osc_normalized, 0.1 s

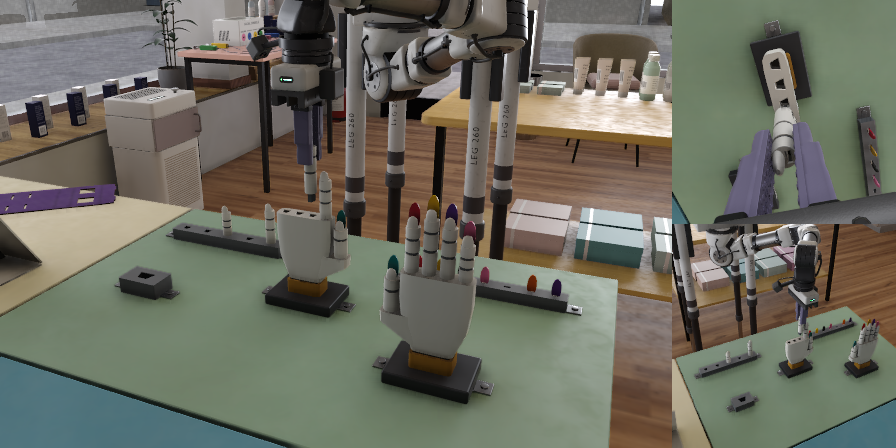R 773 105 225, -1 0 -100, -100 -7 1, 15. Base. Camera 1477 521 459, -82 -44 -38, -47 88 -1

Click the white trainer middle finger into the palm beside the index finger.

[-0.001, 0.004, -0.013, 0.000, 0.000, 0.000, 1.00, 0.000, 0.000, 0.000]
